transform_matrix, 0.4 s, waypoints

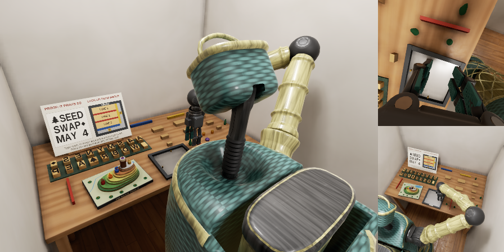R 522 -259 126, 0 2 -100, -100 1 0, 48. Base. Camera -219 348 740, 69 -54 -49, -59 -80 5
matrix: -0.006 -1.000 -0.002 0.522 -1.000 0.006 0.017 -0.259 -0.017 0.002 -1.000 0.126; gripper: 0.048
base: 0.000 0.000 0.000

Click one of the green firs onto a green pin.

matrix: -0.007 -1.000 -0.002 0.512 -1.000 0.007 0.005 -0.332 -0.005 0.002 -1.000 0.083
